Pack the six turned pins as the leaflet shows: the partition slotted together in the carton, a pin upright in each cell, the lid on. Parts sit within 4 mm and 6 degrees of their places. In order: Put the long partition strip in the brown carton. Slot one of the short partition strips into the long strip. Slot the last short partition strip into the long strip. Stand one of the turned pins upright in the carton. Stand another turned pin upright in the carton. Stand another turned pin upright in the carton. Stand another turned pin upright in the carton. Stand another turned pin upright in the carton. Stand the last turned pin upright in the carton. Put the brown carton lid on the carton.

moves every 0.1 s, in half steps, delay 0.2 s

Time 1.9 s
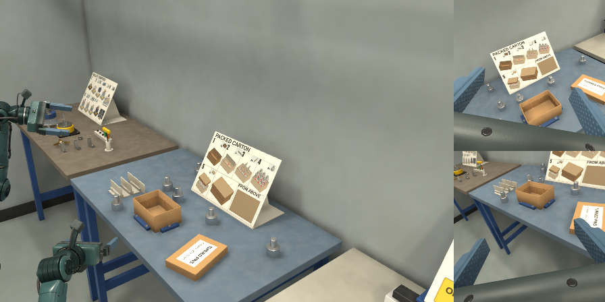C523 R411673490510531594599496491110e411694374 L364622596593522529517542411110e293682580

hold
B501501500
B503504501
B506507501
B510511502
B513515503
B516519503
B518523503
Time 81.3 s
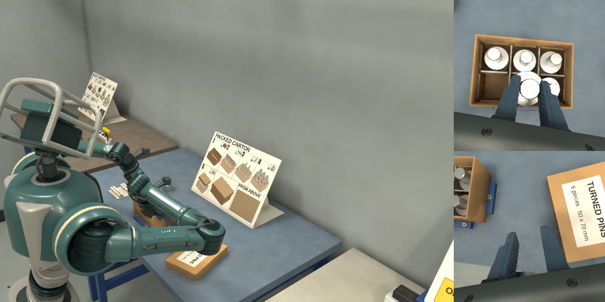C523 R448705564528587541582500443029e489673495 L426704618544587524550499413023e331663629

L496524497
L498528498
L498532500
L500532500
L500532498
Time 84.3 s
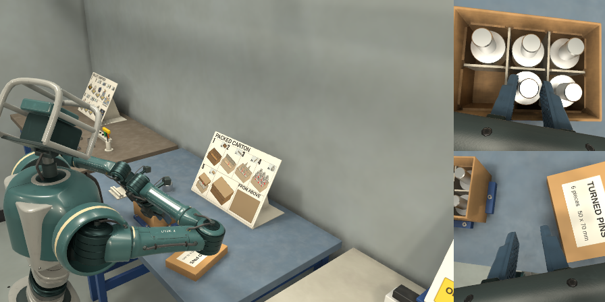C523 R448705564528587541582500443029e489673495 L426723618544586525549500413029e330670628

L507458594500478500500
L507478619500470500500
L508490625500468500500
L508498625500468500500
L508502627500468500500
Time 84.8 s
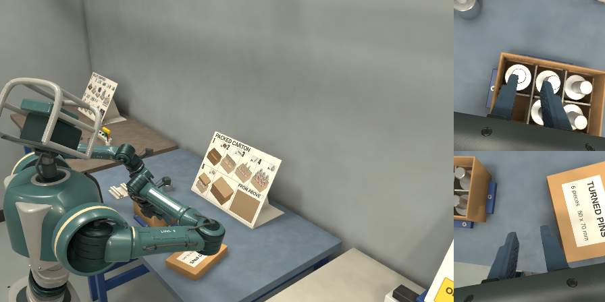C523 R448705564528587541582500443029e489673495 L427710636540586530561500421029e330666628

L509504621500470500500e538502506
L508504615502470500500e541498507
L505504592502478500500
L506504566
L504502537502496498500
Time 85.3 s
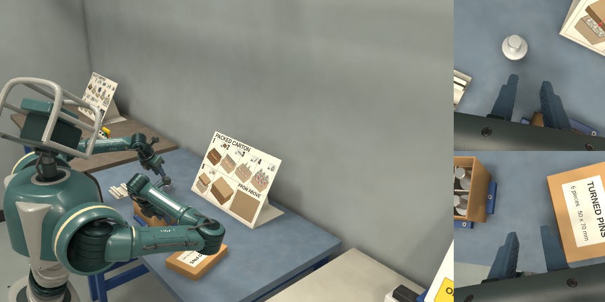C523 R448705564528587541582500443029e489673495 L428710665531587539579499439029e339666630

L502500514
L500500502
L500500500500500500500
hold
L500500500500500500517
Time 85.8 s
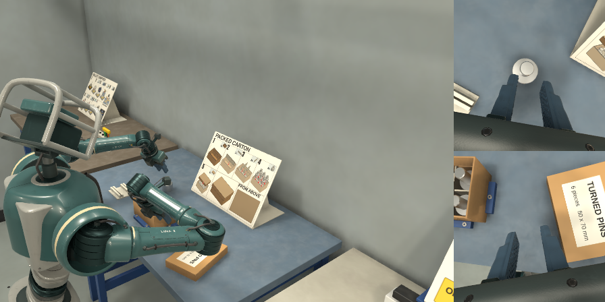C523 R448705564528587541582500443029e489673495 L429711677528586542584499446029e342667630

L503508507
L507522517
L514542527
L517558533
L514558527
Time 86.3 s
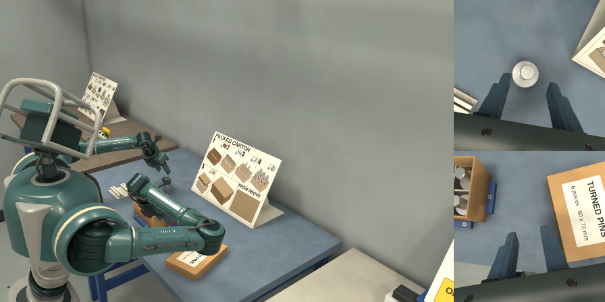C523 R448705564528587541582500443029e489673495 L430714680528587542584499446046e344667630

L508548515
L503530505
hold
hold
L500498500500500500467
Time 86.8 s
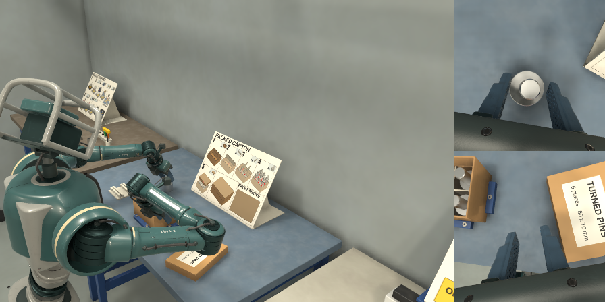C523 R448705564528587541582500443029e489673495 L432726684528587542584499445046e349672629

hold
hold
L500500500
hold
hold
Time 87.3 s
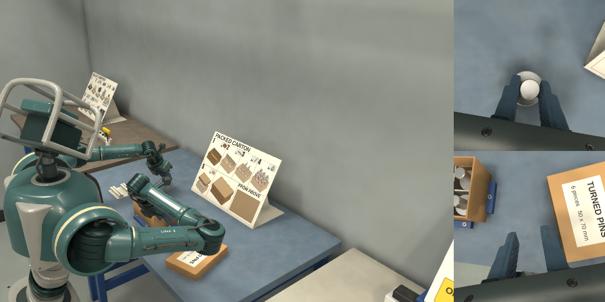C523 R448705564528587541582500443029e489673495 L432726684528587542584500446024e349672629

hold
L500488500
L498470498
L495440483
L488414460
L480414434502500498500
L473426415
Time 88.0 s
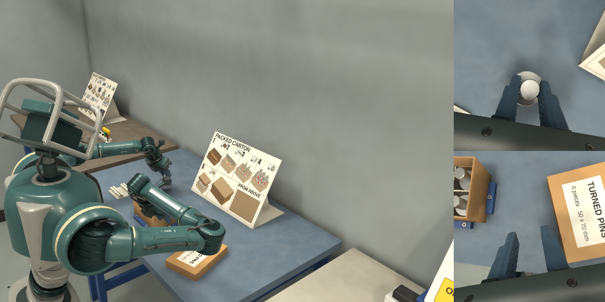C523 R448705565528587541582500443029e489673495 L432721683527587541584500446023e348670630

L470446400500498500500
L467458393500498500500
L465472389
L464482387
L465490389500498500500e472492496
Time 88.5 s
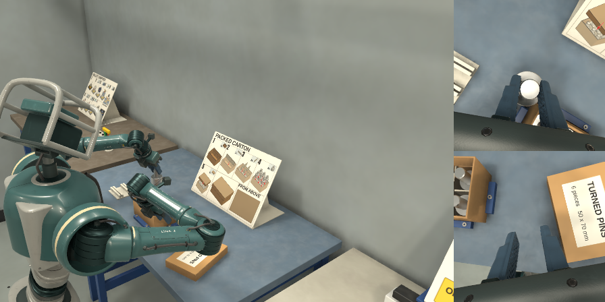C523 R448705564528587541582500443029e489673495 L424704658527587542584499446023e336665630

L468498396e482492497
L475502415e492494499
L482506438
L489502468
hold
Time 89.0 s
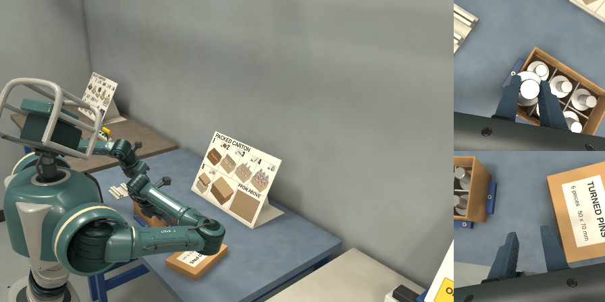C523 R448705564528587541582500443029e489673495 L417703632527587542585499447023e330663629

hold
L501506496
L503518494
L501528496
L500530498
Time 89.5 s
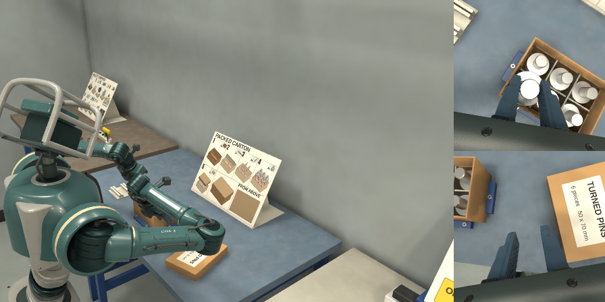C523 R448705564528587541582500443029e489673495 L416705630527587542585499447023e330663628

L498532498
L500532498
L500532498
L500532498
L500534498
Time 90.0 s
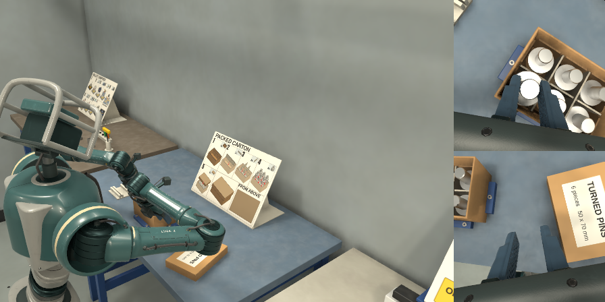C523 R448705564528587541582500443029e489673495 L416715629527587542585500447023e329666628

L500536498
L500532498
L498528500
L498516500
hold
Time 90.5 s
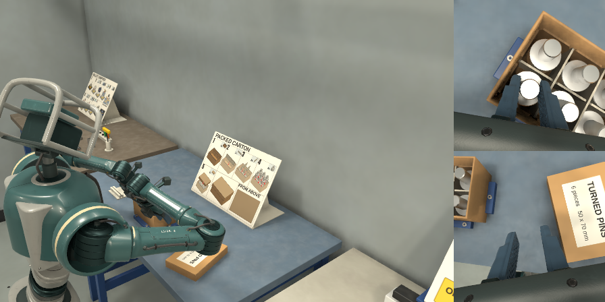C523 R448705564528587541582500443029e489673495 L416724629527587542585500447023e330670628

hold
L500498500500500500500
hold
hold
hold
L500496500
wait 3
R500500498500500500540 L500496498500500500510
R506506489496494497540 L500500500500500500506
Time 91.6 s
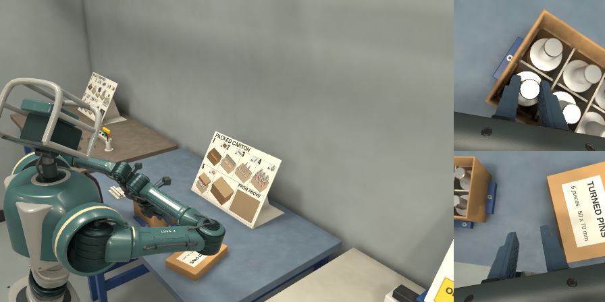C523 R448705564528587541582500443029e489673495 L416725629527586542585499447023e330670627

R512510478493488495538 L498500498
R514512474487476490500 L498486500
R514512474484464485500 L503466496
R514512474481456483500 L524454480498506502500
R515512472477454482500 L551450462496516501500
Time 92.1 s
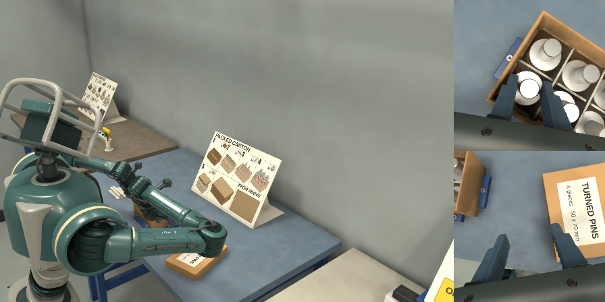C523 R450707561528588539587494451059e490672491 L417723629527586542585499447029e330670628

R517512472477454482500 L571464447492532501500
R517514472477454482500 L576484441489548502500
R515512472477456482500 L574496441488556502500
R515512472477456482500 L574498441486558500500
R517512472477454482500 L573500439486558500500e553502500
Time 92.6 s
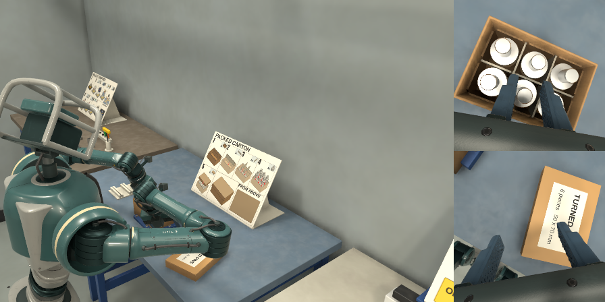C523 R454710553527590533596474493070e494667485 L430714619534589531571497430029e341670629

R517512472477454482500 L573502439486558500500
R517512472477454480500 L571502439486558500500
R516512474479454480500 L568502440486558500500
R516512474479454482500 L568502442488558500500
R517512472477454482500 L568502440488558500500
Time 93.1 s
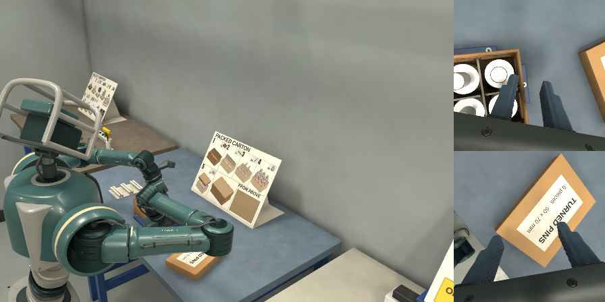C523 R458713546531592526584461538070e495662480 L449714603541591499527487405029e356672629

R517512472477456482500 L566502440488558500500
R516512474481460483500 L564504441486558500500
R514512476486470488500 L564506443486558502500
R514512478489480492500 L564506441488558500500
R508506487494490497500 L566508442488556500500
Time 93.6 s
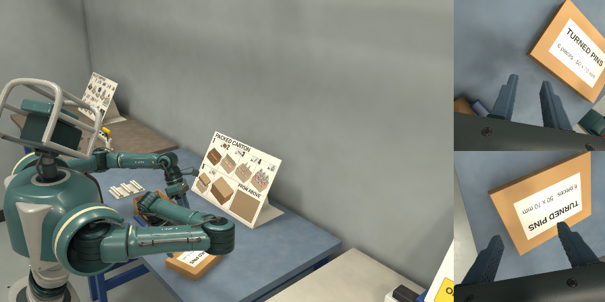C523 R462716539536591521554461574070e496658476 L467715588532589468476475406029e377675623

R503502494 L566508446488552500500
L558508453492536499500
R500500500 L547508463496518499500
L525506482500506500500
hold
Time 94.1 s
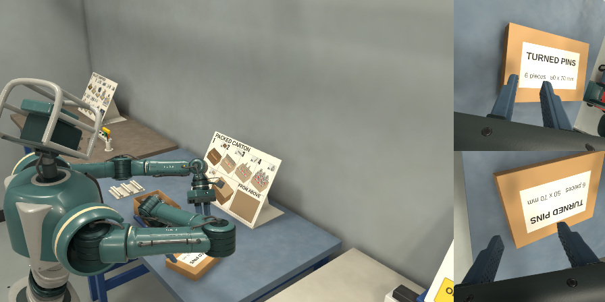C523 R464718536537591521545463581070e497658473 L482717574512585449439466429029e402675607

hold
hold
R503516505 L498518500500498498540
R509534509 L496536499
R509546509498500500500 L494550499
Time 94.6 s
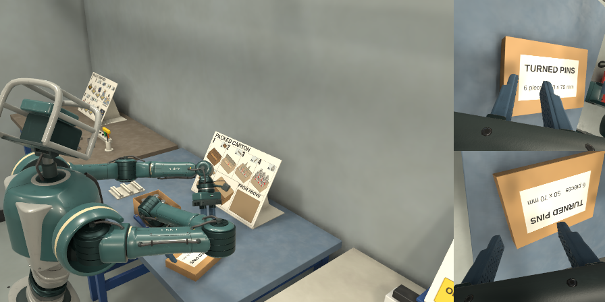C523 R464718536537591520546463581070e497658473 L487717571510585448435466432029e406674603

R509550509 L494552497
R508552511 L493552493
R508546513e496520510 L493548491500498500500
R508528513e496508512 L490530486
R510510516 L488512484
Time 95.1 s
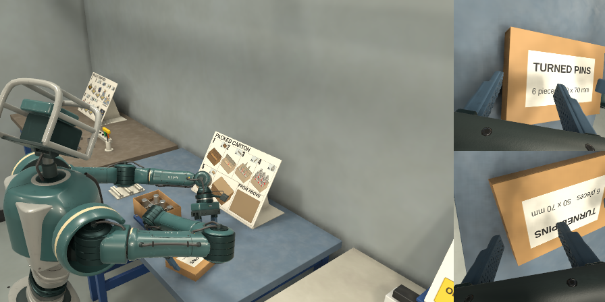C523 R466729539537591520546464581070e496664474 L485729570511585448436466431069e404680602

R509502509 L492502489
hold
hold
hold
R507482509 L495484491
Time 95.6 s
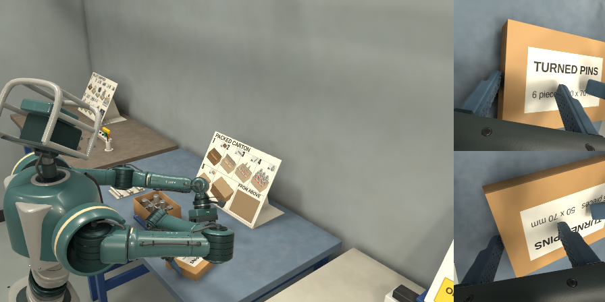C523 R467733541536591519546465582071e496665476 L484733568512585449436467430070e402682603

R506464511 L491466492
R501442520502492498500 L481442505498494502500
R495428532504482499500 L469432519498484502500
R489430541505470497500 L456436533498472502500
R486442546505462497500 L447446540496466501500
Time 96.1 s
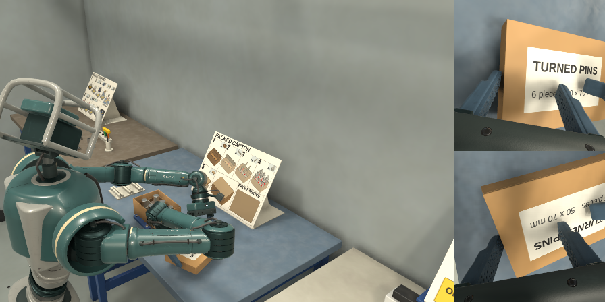C523 R467727542535592519545466583071e496662476 L483727569514585450438468428071e400680606

R485454552504460499500 L442456545496464501500
R483460556504460499500 L440464547496464501500
R482464560504458499500 L440468547496462501500
R480468562504458499500 L440472547496462501500
R479472566504460499500 L440478547496462501500
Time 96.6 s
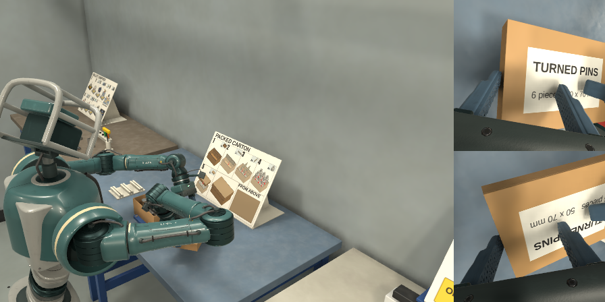C523 R462713554526592530514466593071e496654479 L468713584531585458466469411071e381676621

R477476567504458499500 L437482549496462501500
R475480569506458499500 L438484547496462501500
R474484571506458501500 L440488545496464501500
R472488572504458501500 L440492545496462501500
R472492574504458501500 L440494545496462499500
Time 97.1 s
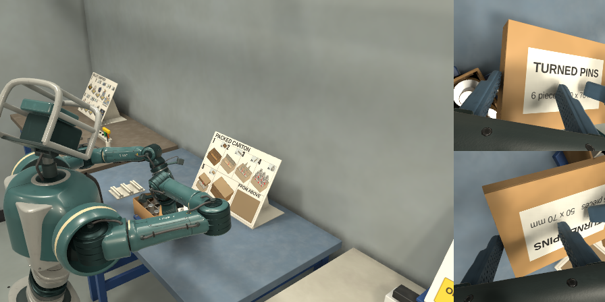C523 R457707569514592537480466592071e494651487 L452707599544585472501468405071e357673629

R469496576506458501500 L442498543496462499500
R467500578506458501500 L445502542496462499500
R465504577504460501500 L447508542496464499500
R463508577504462501500 L449512542496468499500
R463510567506472503500 L460514536496478497500
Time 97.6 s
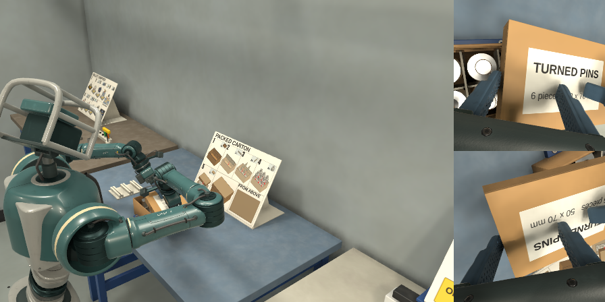C523 R451707586500592540449466579072e489652498 L436707613551585489534468411071e336669629

R465512553506484503500 L471512528496488497500
R476506533 L488506512
R483500516
L508500491
hold
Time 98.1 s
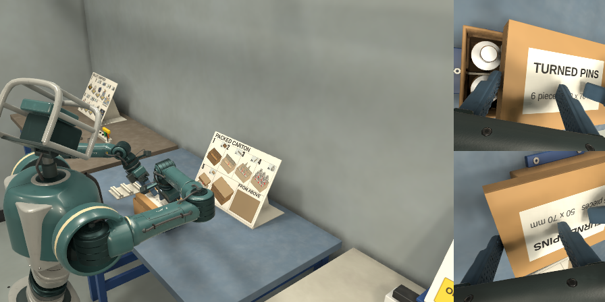C523 R445710598494592539437466570071e482655510 L427710623552585497547468418071e323666626

R489496508 L505500493
R483498518 L500498502
R475498528503496505500 L492498515496500497500
R467500539503494505500 L484500526
R465500543 L478504533494500497500
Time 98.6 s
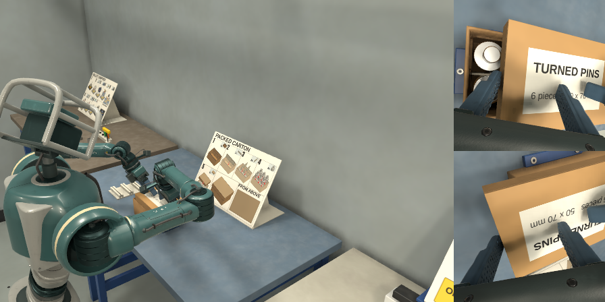C523 R445710599494592540437466570071e482655510 L426710624552586497547469418071e323666626

R468504537 L479506531
R475506528502496502500 L484508524496500497500
R485504516502496502500 L494504511
R491500509 L500500502
hold
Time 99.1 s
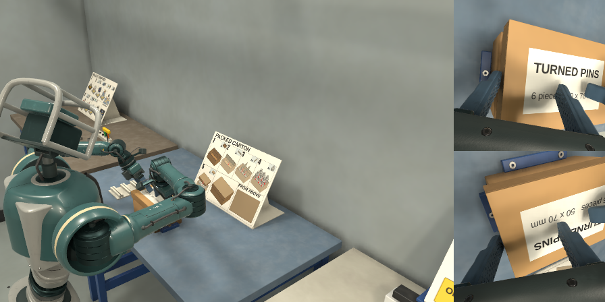C523 R439712608493592539436466568071e475657518 L420712633552585496549467419070e317664624

hold
R496500501 L502502498498500500500
R498502500501498504500 L502504498
R498506498 L502506498
R498510500502498502500 L502508498
R498514502 L502512498
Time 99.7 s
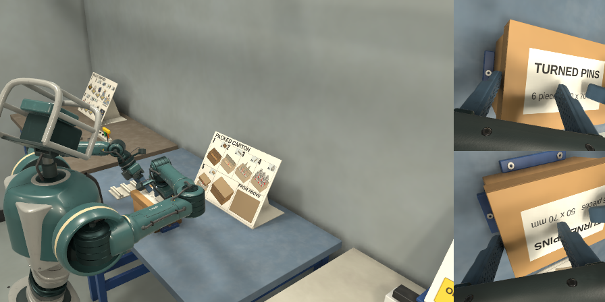C523 R439712608492591540436465568070e475658518 L419712633552586496549467419070e317664624

R498514502 L502514498
L502510498
hold
hold
R498508502 L502508498
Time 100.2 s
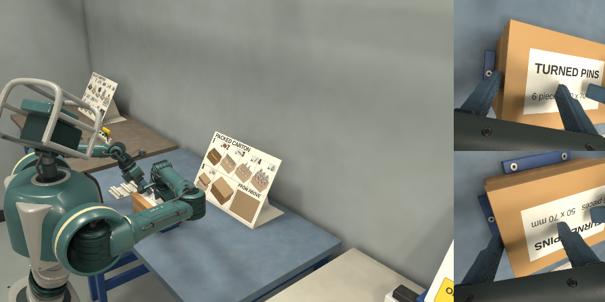C523 R439715608491591540435464567070e475659518 L419715633552586496549467419070e317664624

R498518502 L502518498
R498524502 L502524498
R496524499 L502524498
R498520498 L500518500
R501514496 L499512504
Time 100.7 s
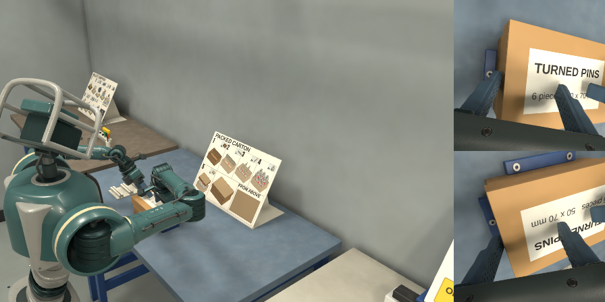C523 R439719608491591540435464567070e475661518 L419719633552586496549467419070e317665624

R501512496 L499510504
R500512498 L500510502
L500510502
hold
hold
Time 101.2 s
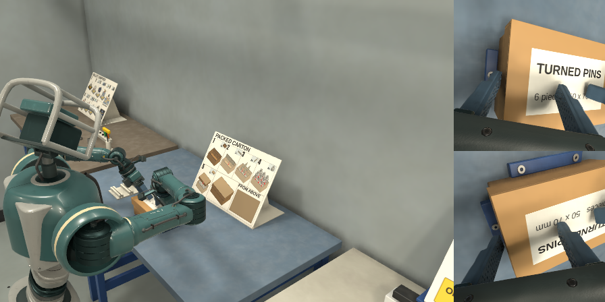C523 R439722607490591541436463567070e476663517 L419721633553585496548466419069e317665624

R505488493 L495490507
R512466486 L488468514
R518430477 L480432523
R520404465 L471408528
R516396454 L461396528502500500500
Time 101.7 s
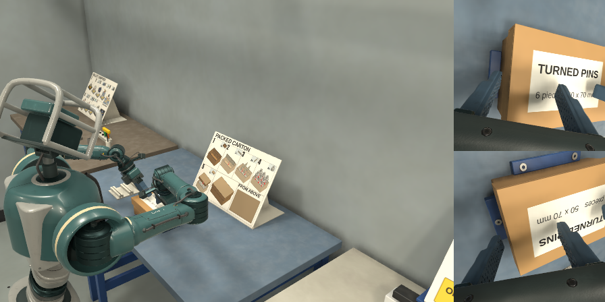C523 R441717605490591540436463567070e477661516 L417717635552585495549466420069e316664623

R510402451 L454402521
R505422458 L461422514
R503446470 L472446510
R502474486 L487474506
hold
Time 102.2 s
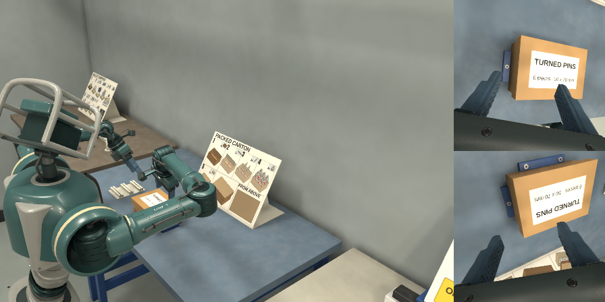C523 R444693594490591541435463567070e484649507 L408693641552585496549467419069e309657620

R500500500
hold
L500500500
hold
hold
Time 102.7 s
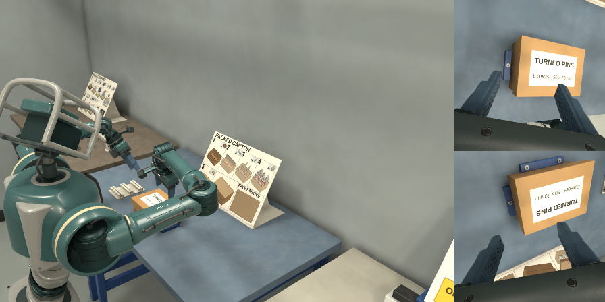C523 R444691593490591540435463567070e485647505 L407691641552585496549467419069e308657619

hold
hold
hold
hold
hold
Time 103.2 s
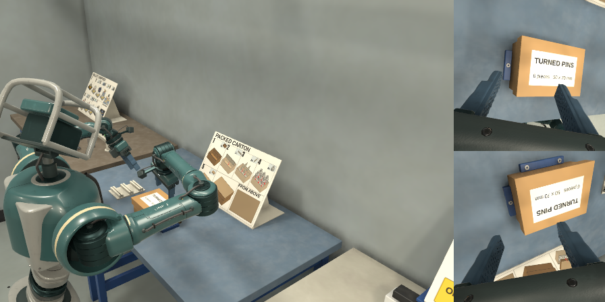C523 R444691593490591540435463567070e485647505 L407691641552585496549467419069e308657619

done
